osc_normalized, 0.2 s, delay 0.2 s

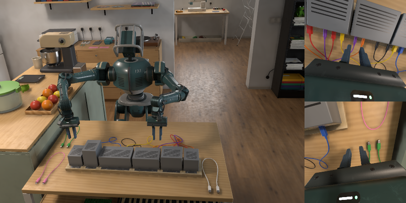R 591 -295 95, 6 6 -100, 5 -100 -6, 25. L 645 229 132, 27 -1 -96, -3 -100 1, 25. Base. Camera 1986 354 1020, -89 -10 -44, -9 100 -4

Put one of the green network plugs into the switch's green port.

[-0.006, -0.054, -0.014, -0.004, 0.024, -0.025, 0.55, 0.000, 0.000, 0.000, 0.000, 0.000, 0.000, 0.54, 0.000, 0.000, 0.000]
